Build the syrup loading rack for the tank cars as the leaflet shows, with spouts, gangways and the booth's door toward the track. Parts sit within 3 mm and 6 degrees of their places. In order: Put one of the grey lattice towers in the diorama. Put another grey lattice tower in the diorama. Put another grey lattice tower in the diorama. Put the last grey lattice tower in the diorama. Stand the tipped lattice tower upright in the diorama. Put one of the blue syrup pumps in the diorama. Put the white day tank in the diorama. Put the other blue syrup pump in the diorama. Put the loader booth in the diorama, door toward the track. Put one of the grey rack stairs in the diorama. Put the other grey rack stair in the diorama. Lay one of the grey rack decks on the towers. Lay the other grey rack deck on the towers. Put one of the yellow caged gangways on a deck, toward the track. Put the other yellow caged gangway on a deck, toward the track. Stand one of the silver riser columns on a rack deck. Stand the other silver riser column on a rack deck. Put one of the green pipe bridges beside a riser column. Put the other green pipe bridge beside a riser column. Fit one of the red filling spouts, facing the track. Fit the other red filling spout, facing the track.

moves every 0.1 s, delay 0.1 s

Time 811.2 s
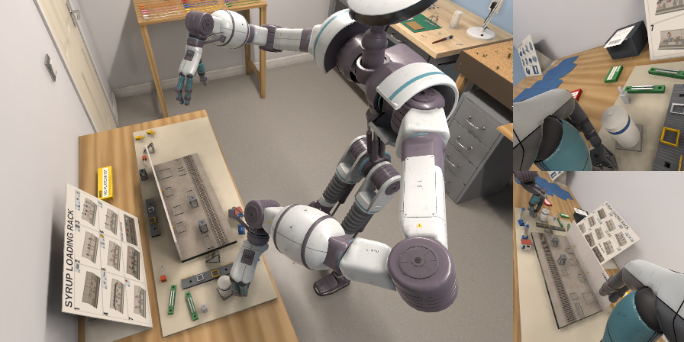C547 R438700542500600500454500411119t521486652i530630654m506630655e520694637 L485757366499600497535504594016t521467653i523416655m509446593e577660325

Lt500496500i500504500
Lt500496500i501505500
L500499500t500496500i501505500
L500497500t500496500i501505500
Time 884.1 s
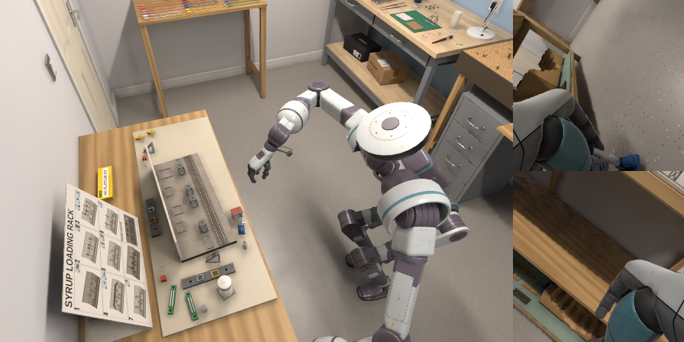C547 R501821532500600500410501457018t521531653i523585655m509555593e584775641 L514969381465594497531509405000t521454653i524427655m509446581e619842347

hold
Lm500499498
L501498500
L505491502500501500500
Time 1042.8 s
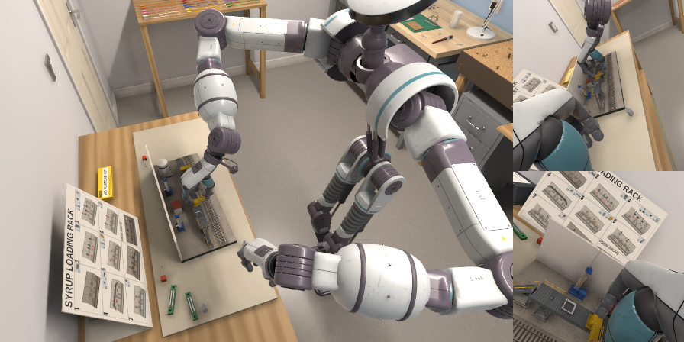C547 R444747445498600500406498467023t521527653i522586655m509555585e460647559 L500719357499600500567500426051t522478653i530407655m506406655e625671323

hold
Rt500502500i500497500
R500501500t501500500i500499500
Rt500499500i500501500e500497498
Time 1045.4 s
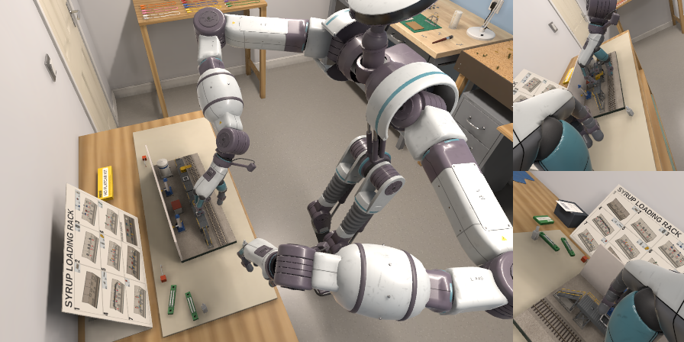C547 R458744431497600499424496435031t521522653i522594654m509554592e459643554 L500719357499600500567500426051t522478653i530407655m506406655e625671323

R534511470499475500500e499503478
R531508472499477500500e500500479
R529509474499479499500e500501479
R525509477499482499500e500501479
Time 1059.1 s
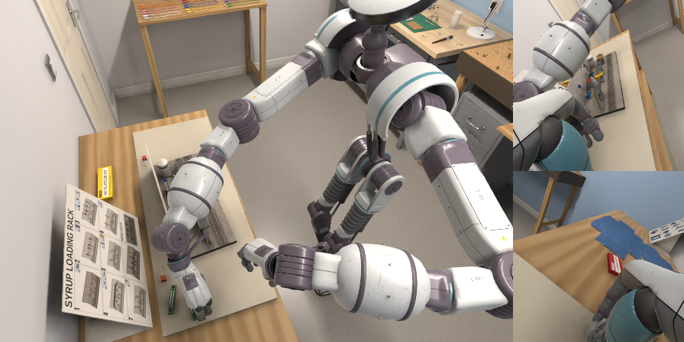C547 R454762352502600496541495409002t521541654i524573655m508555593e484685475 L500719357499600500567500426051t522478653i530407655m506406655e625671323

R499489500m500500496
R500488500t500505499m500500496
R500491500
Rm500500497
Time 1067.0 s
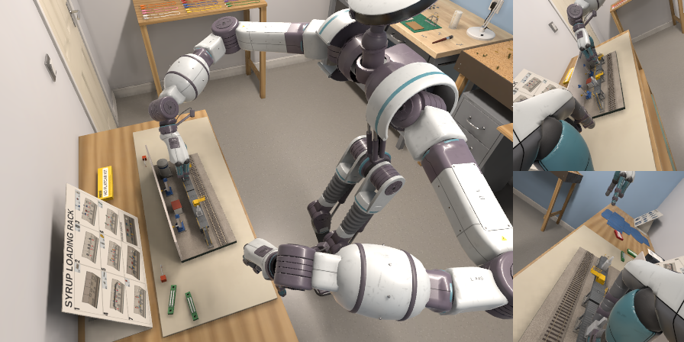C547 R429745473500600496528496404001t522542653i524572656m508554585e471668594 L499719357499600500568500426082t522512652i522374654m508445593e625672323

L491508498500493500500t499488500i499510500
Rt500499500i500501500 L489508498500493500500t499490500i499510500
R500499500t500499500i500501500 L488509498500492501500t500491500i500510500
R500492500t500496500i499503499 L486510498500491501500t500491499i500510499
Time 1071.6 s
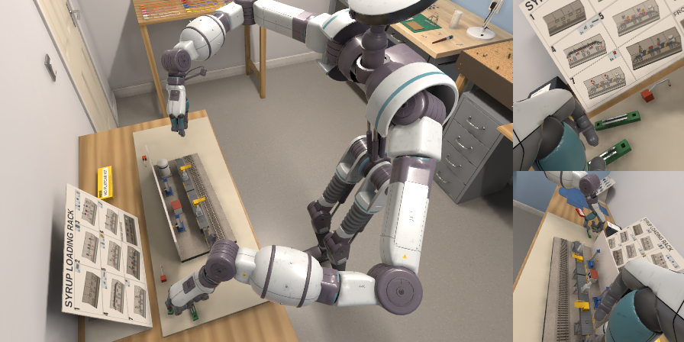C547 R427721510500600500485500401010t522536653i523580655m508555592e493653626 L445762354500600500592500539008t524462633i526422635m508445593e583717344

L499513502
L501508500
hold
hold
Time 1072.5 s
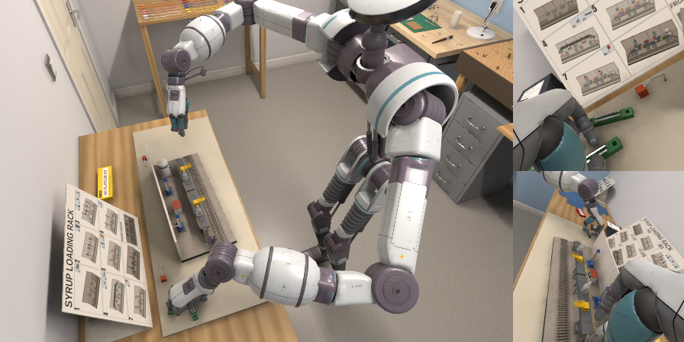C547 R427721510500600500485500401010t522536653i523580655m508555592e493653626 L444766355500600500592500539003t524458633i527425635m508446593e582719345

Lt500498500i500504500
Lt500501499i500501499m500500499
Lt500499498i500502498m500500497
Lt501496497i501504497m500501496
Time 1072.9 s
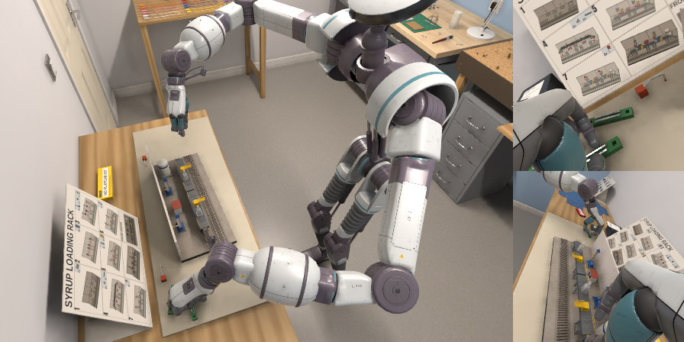C547 R427721510500600500485500401010t522536653i523580655m508555592e493653626 L444766355500600500592500539001t524458633i527427635m508445593e582719345

Lm500500496
L500499500t501495498i501504499m500500496
L500497500m500500496
L500493500m500500496
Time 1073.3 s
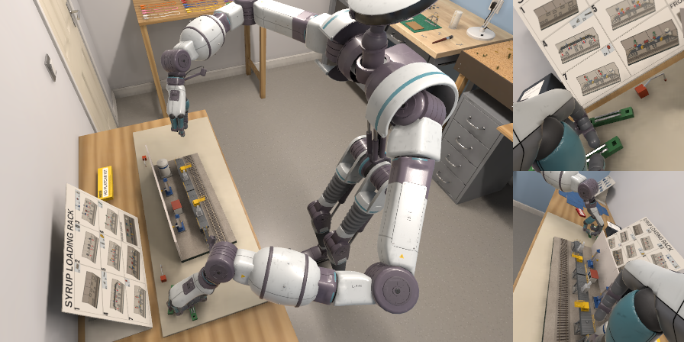C547 R427721510500600500485500401010t522536653i523580655m508555592e493653626 L444766355500600500592500539001t524458633i527427635m508446587e582719345

L500489500t500494498i500505498m500500496
L500488500
L500492500m500500496
L500497500
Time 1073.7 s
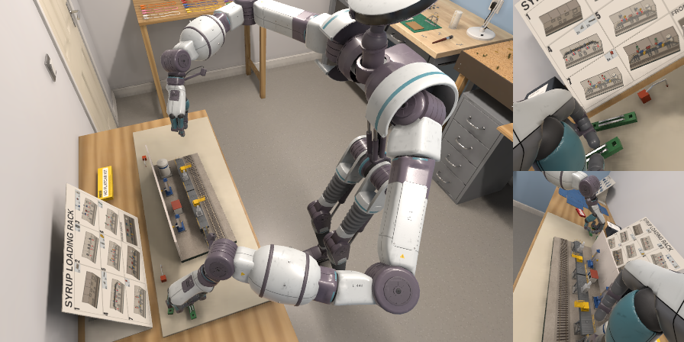C547 R427721510500600500485500401010t522536653i523580655m508555592e493653626 L444762354500600500592500539001t524457633i527427635m508446583e582718345

hold
Lt502495498m500499498
hold
L500493500
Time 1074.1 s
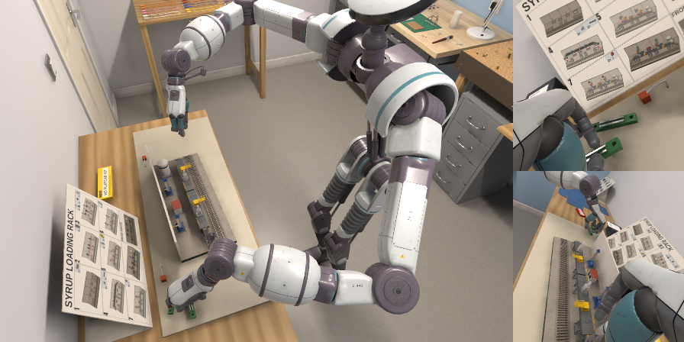C547 R427721510500600500485500401010t522536653i523580655m508555592e493653626 L444762354500600500592500539001t524458633i527427635m508445579e582718345

L500482501
L499469503500502500500
L499461506500504499500
L498458515500510500500e493483491
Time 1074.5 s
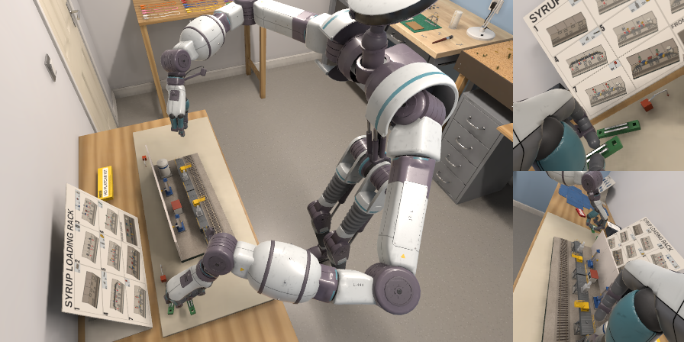C547 R427721510500600500485500401010t522536653i523580655m508555592e493653626 L444753355500600500593500537002t524458633i527427635m508445579e581716344

L498460529501517500500
L496465540501524499500
L495472547501529499500
L494479550501531500500
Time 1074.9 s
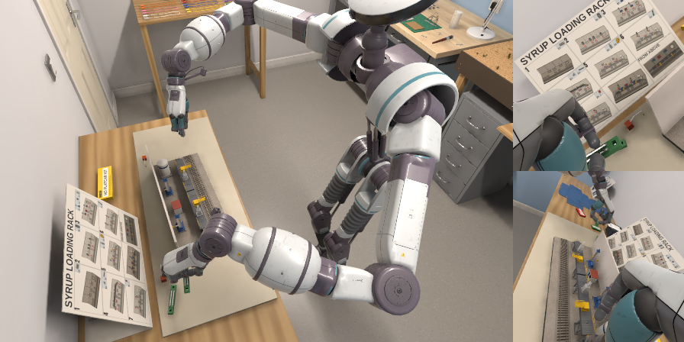C547 R427721510500600500485500401010t522536653i523580655m508555592e493653626 L443738367500600499599500513002t524458633i527427635m508445579e578710341

L495485551501532500500
L494486551502532500500
L495488551502532499500
L495490551502531499500
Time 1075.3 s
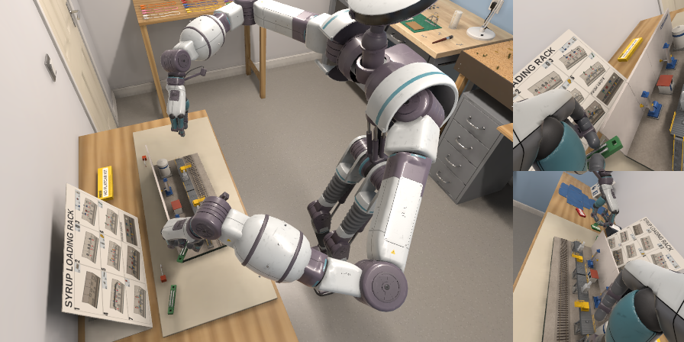C547 R427721510500600500485500401010t522536653i523580655m508555592e493653626 L441731388500600500595500469002t524458633i527427635m508445579e570708342

L494492550502530499500
L494493548502529500500
L495495546501528500500
L496498541501526499500
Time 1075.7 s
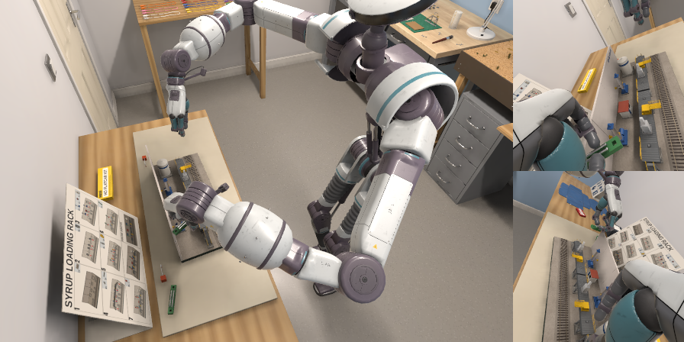C547 R427721510500600500485500401010t522536653i523580655m508555592e493653626 L440728407500600501575501434002t525458633i527427635m508445579e558708348

L496499538501523499500
L496504533501520499500
L497509528501517500500
L498515521501513500500
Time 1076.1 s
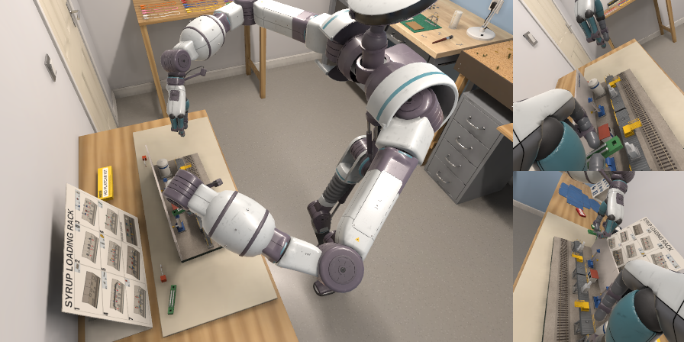C547 R427721510500600500485500401010t522536653i523580655m508555592e493653626 L439729422501600501551500414002t525458633i527427635m508445579e547708355

L499520512500507500500
L500517504500503500500
L500510501
hold
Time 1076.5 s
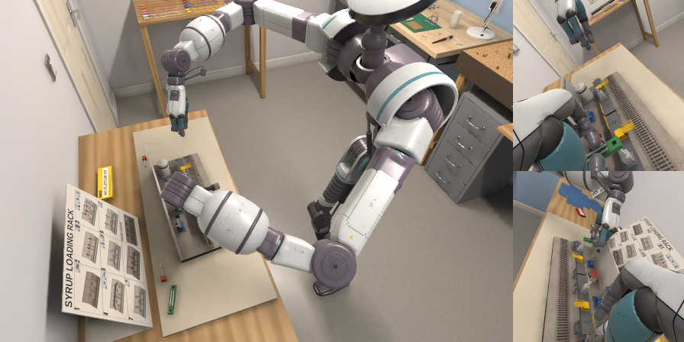C547 R427721510500600500485500401010t522536653i523580655m508555592e493653626 L438736426501600501543501410002t525458633i527427635m508445579e544711359

hold
L500500500
hold
L500501499500502500500
L500501499499503500500
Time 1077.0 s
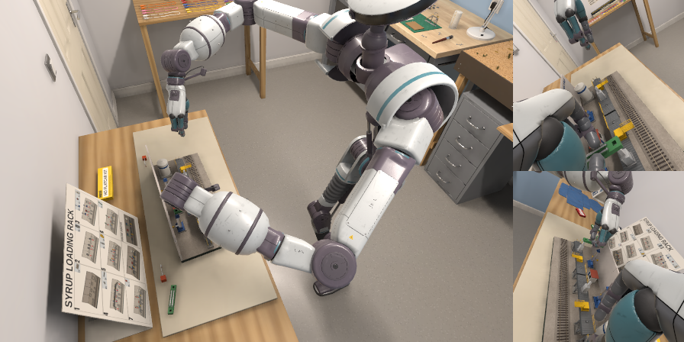C547 R427721510500600500485500401010t522536653i523580655m508555592e493653626 L438736426501600501542501409002t525458633i527427635m508445579e545712359

L500502499499503500500
L500502500
L500504500
L500504500
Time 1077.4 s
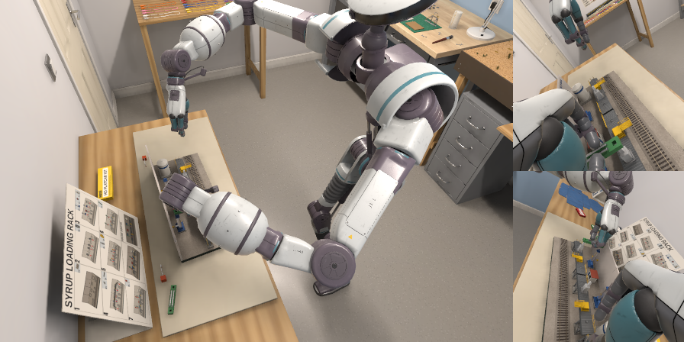C547 R427721510500600500485500401010t522536653i523580655m508555592e493653626 L438737426501600500539500408002t525458633i527427635m508445579e544711360

L500505500
L500505500
hold
hold
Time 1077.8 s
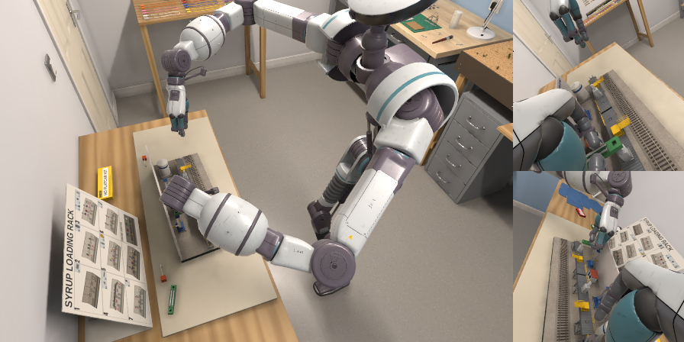C547 R427721510500600500485500401010t522536653i523580655m508555592e493653626 L438739426501600500539500408002t525458633i527427635m508445579e544712360

hold
L500501500500501501500
L500502500499501501500
L500502500
L500502500t499495498i501506497
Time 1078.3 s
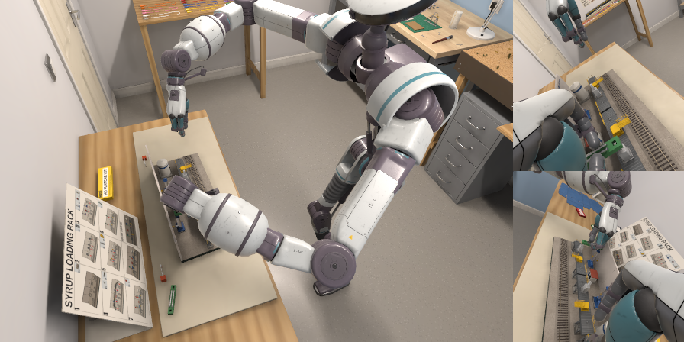C547 R427721510500600500485500401010t522536653i523580655m508555592e493653626 L438739426500600500539500408002t525458633i527427635m508445579e545712360

L500503500500501500500
L500504500
L500505500
L500505500
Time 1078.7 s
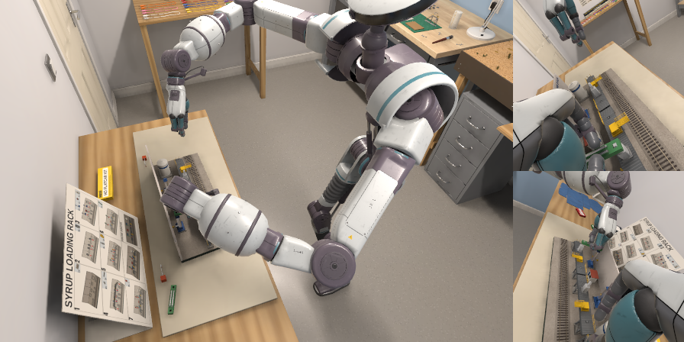C547 R427721510500600500485500401010t522536653i523580655m508555592e493653626 L438740426500600500538500407002t523458634i527427635m508445579e545713360

L500504500
hold
hold
L500500500
L500498500
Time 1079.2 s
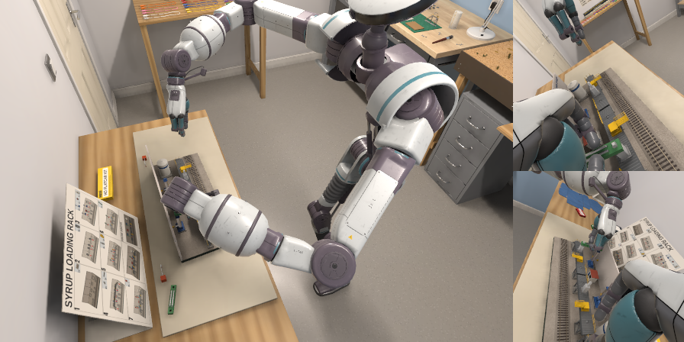C547 R427721510500600500485500401010t522536653i523580655m508555592e493653626 L438741426500600500538500407002t523458633i527427635m508445579e545713360

L499495500
L499494499t502494498i501505498e499494497
L500495500
hold
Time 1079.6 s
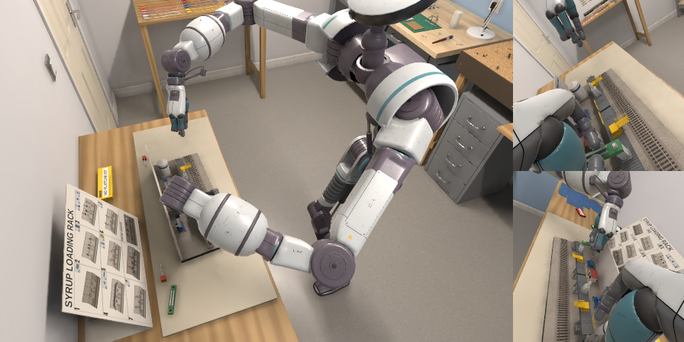C547 R427721510500600500485500401010t522536653i523580655m508555592e493653626 L438739426500600500538500407002t523458634i527427635m508445579e544712360

hold
hold
hold
L499501500497495497500
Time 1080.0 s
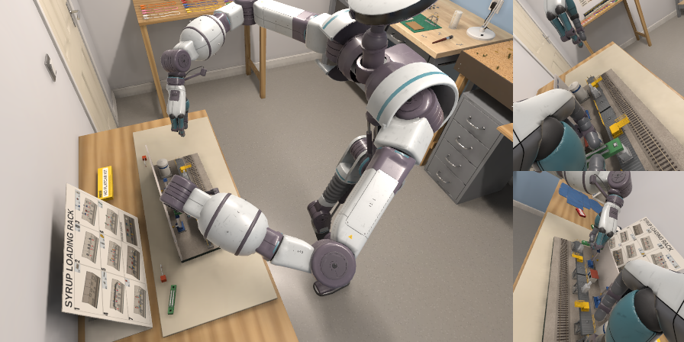C547 R427721510500600500485500401010t522536653i523580655m508555592e493653626 L438739426500600500538500407002t524458634i527427635m508445579e544711360

L499502501495491494500
L499501502496493495500
L500502501
L500502499
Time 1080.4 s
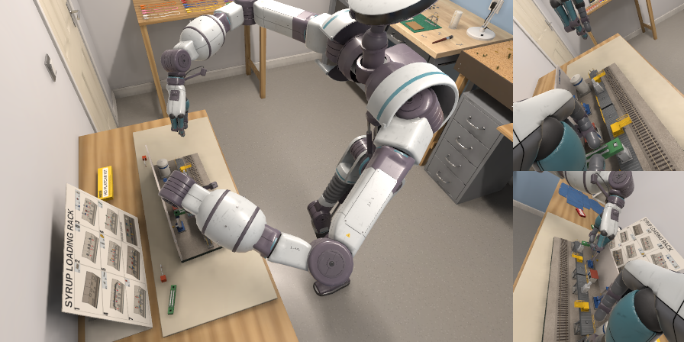C547 R427720510500600500485500401010t522536653i523580655m508555592e493653626 L438739426506600495545493411002t524458634i527427635m508445579e542710360

L500503499
L500504499
L500505500
hold
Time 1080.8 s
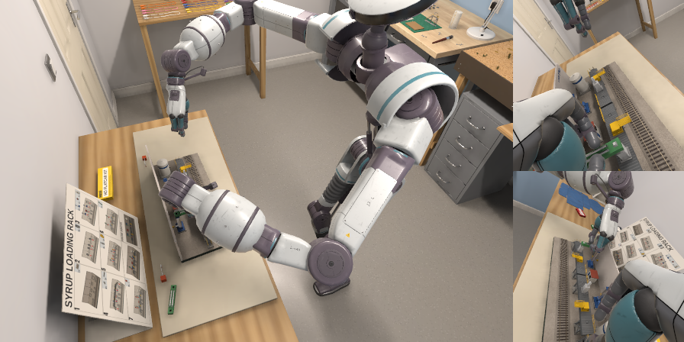C547 R427721510500600500485500401010t522536653i523580655m508555592e493653626 L438741426506600495545493411002t524458634i527427635m508445579e542710360

hold
hold
hold
L500499500
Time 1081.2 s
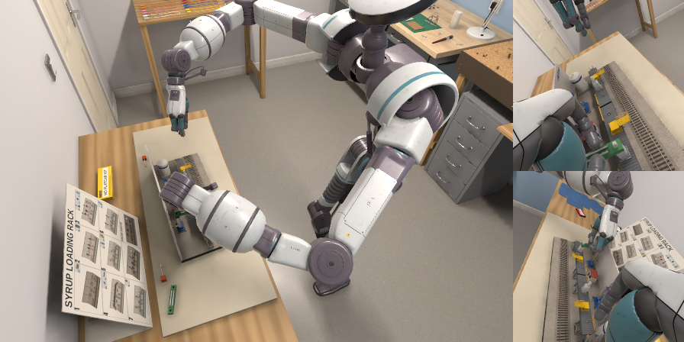C547 R427721510500600500485500401010t522536653i523580655m508555592e493653626 L438741426506600495545493411002t524458634i527428635m508445579e543711360

L500496500
L500494500
L500493500
hold
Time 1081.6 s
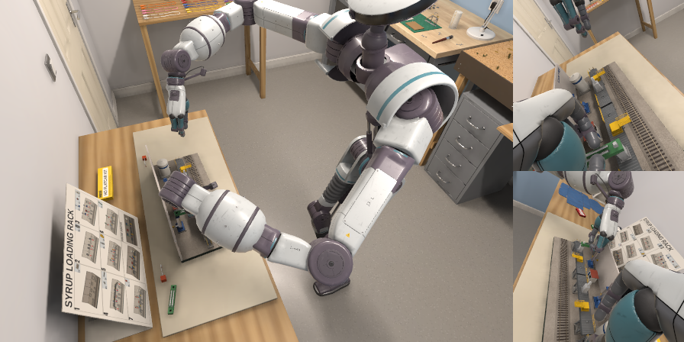C547 R427721510500600500485500401010t522536653i523580655m508555592e493653626 L438740426506600495545493411002t524458634i527427635m508445579e542710360

hold
hold
L498501500502501495500
L497501500503503491500
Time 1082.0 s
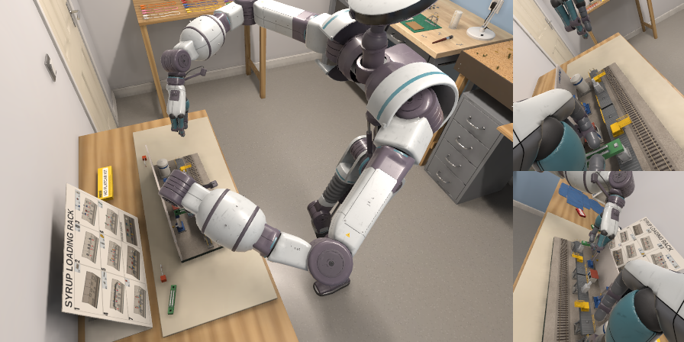C547 R427721510500600500485500401010t522536653i523580655m508555592e493653626 L438739426506600495545493411002t524458634i527427635m508445579e542710360

L497501501503503492500
L499502501501501497500
L501503500
L501503500t501493496i501504498
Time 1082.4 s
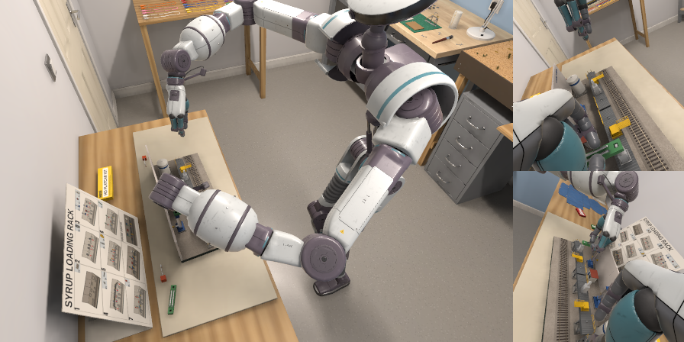C547 R427721510500600500485500401010t522536653i523580655m508555592e493653626 L438740426515599498542492410002t524458634i527427635m508445579e538709363

L500504500
L500505500
L500504500
hold
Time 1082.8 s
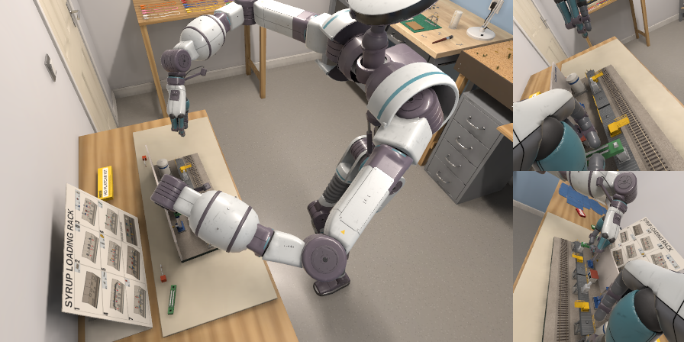C547 R427721510500600500485500401010t522536653i523580655m508555592e493653626 L438741426514599498542492410001t524457633i527427635m508445579e539710363

hold
hold
R499500509500499500500 L500501500t500497499i500503499
R496500519500497500500 L500503500t501500500i500501500
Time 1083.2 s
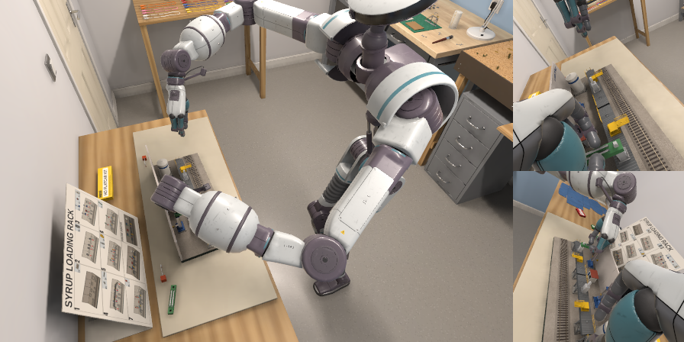C547 R427721510500600500485500401010t522536653i523580655m508555592e493653626 L438742426514599498542492410001t524457633i527427635m508445579e539710363

R494500531500496500500e512499512 Lt500501500i500499500
R494500536500495500500e514499514
R493500542500494500500e516500515 Lt500502500i500498500
R493500543500494499500e515502514 L500499500t500502500i500498500
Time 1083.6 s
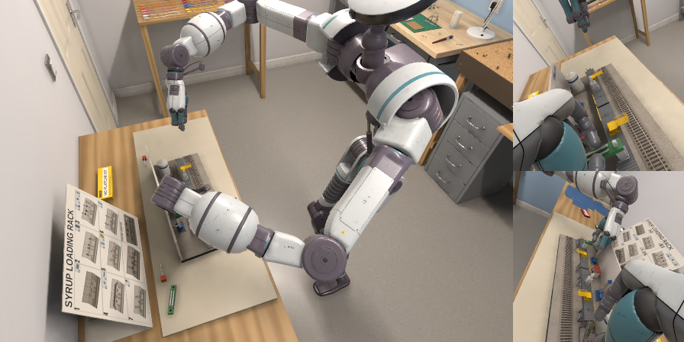C547 R426720520500600500490500400010t522536653i523580655m508555592e497653630 L438742426514599498542492410002t524458633i527426636m508445579e539710363

R492499542500494499500e514501512 L499490498t500503500i500496500m500500501
R493501539501494499500e510501509 L500482496500498500500i499497500m500501506
R494500534501495500500e508500507 L499477486500493501500m500502509
R495500528501496500500e507500506 L499481474500488501500m500501509
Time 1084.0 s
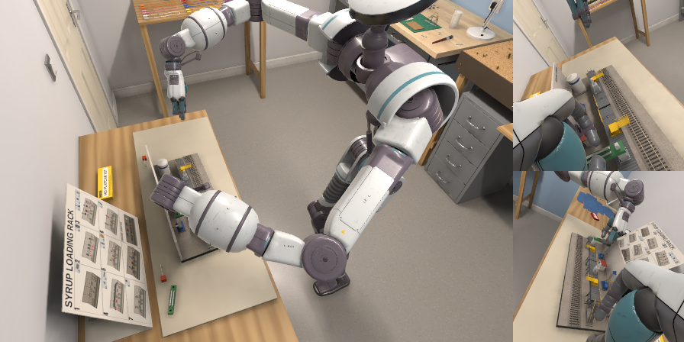C547 R423720537500600500499500400010t522536653i523580655m508555592e503653635 L438738426514599498543492410007t524461633i527422636m508445581e539708362

R497499516 L498484459500483502500m500500507
L497488450500478503500m500499505
L498496443500475503500
L497498439500473503500
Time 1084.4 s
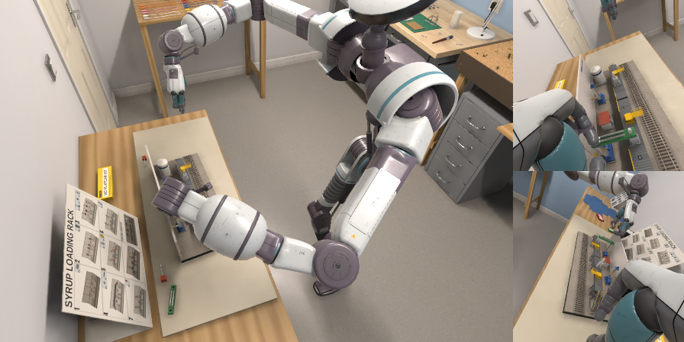C547 R422720545500600500503500400010t522536653i523580655m508555592e505653637 L437732412512599501562493422007t524462633i526422636m508446591e546706355

L496499438499472504500m500500501
L496501439498472504500e531495480
L497504440497472504500e529495483
L497506439497472504500e526496486
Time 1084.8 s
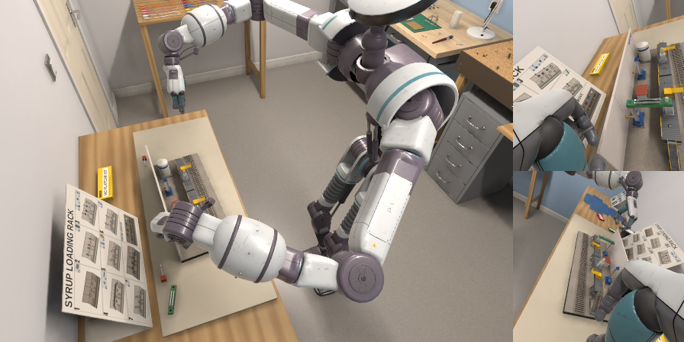C547 R422720545500600501503501400010t522536653i523580655m508555592e505653637 L434732387507600504587496451007t524462633i526422636m508446593e558705346

R500500500 L497513442497473503500e523500490
L497520446497475503500
L497528456497479502500
L497534466498484502500
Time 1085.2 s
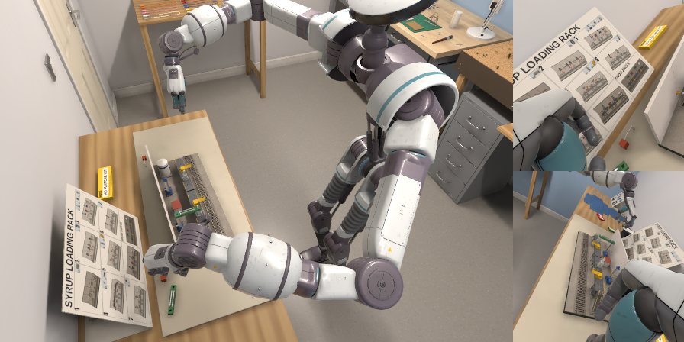C547 R422721545500600501503501400010t522536653i523580655m508555592e505653637 L433736364502600502599498486007t524462633i526422636m509446593e567704342

L498539480498490501500
L499540491
L500537497
L500532499499499501500
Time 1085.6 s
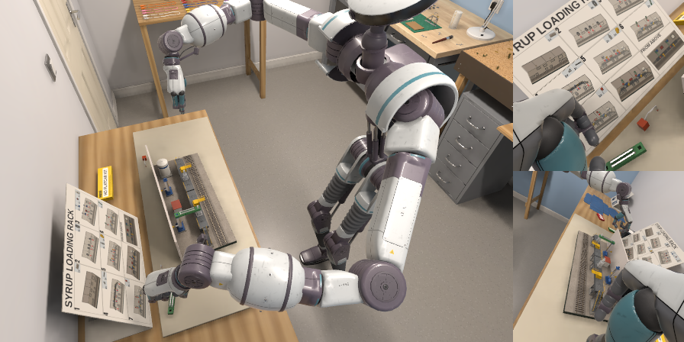C547 R422720545500600501503501400010t522536653i523580655m508555592e505653637 L431750354501600501600499502007t524462633i526422636m509446593e570709343

L500520500
hold
L500500501
hold
